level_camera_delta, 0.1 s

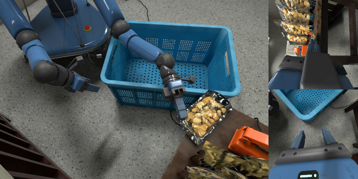R -216 667 410, 45 85 28, 74 -18 -65, 60. L 151 618 243, 22 16 -96, -4 99 15, 2. Camera 1042, -4 87 50, 100 4 0

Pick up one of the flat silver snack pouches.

R500500500 L503500498500500500540
